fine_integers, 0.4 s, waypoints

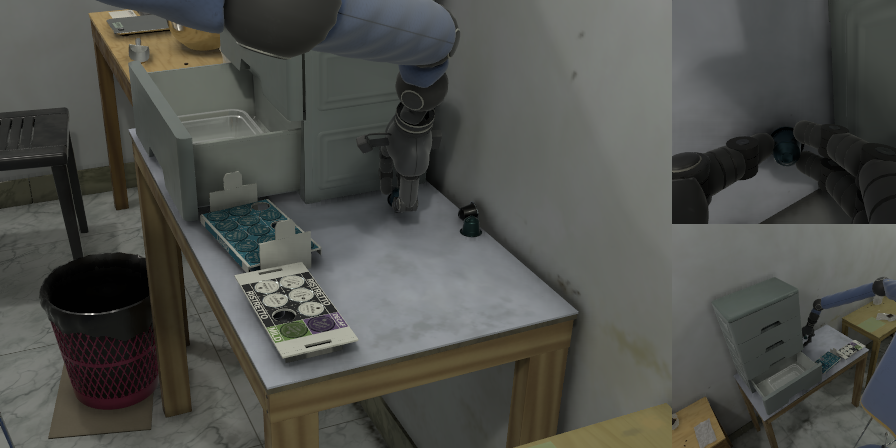R 898 -117 24, 12 45 -89, 24 85 46, 18, tips 0 -20 176, 15 18 177, -15 22 178. Base. Camera 223 -1342 695, 37 81 -46, 91 -42 0
89847,-11716,2423,4115,29693,7334,1754,0,-2016,17639,1517,1779,17732,-1517,2197,17818,0,0,0

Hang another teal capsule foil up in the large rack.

88203,-12533,2566,12490,27286,13362,181,0,-1603,17529,1517,1650,17731,-1517,1684,17697,-2,-7,-3
